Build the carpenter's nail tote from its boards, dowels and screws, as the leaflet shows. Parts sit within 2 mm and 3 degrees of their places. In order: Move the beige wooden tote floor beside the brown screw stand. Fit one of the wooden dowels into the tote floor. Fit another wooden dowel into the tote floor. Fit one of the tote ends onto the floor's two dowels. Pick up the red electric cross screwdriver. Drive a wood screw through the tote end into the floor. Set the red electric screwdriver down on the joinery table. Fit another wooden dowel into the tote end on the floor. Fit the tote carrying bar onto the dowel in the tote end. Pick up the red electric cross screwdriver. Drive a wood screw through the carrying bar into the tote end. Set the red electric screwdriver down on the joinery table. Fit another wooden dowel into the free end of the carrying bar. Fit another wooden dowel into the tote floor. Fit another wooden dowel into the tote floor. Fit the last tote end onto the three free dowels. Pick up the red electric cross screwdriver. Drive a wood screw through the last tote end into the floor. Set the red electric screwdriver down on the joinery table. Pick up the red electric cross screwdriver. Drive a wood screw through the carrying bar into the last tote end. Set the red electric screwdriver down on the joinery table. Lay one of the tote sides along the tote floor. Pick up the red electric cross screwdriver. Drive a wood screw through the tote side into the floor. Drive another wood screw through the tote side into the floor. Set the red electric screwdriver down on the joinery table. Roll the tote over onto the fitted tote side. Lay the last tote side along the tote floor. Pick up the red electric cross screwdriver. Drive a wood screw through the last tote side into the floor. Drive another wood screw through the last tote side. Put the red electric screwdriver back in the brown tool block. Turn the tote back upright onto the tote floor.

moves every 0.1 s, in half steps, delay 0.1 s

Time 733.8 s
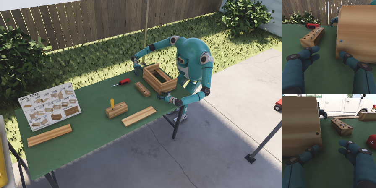C542 R512821690536526410408496462051t500465645i512534646m488533647e547792791 L565821606437526573576504565051t500535646i512467646m488467646e670794592

R499436504498498500500 L507430497e518468479
R497438504 L504436499
R497450504 L500456502
R500462502 L497478506502498500500
R500480500 L499494506
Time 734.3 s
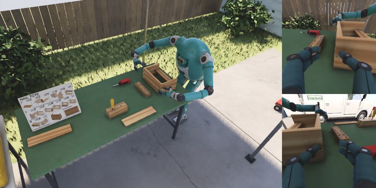C542 R512806692537525411408496461051t500466645i512534646m488533647e545786795 L566806606437526573576504565050t500535646i512467646m488467646e673788588

L500500502500500500500
R500500500 L500500500
hold
hold
hold
R507502493 L500502502
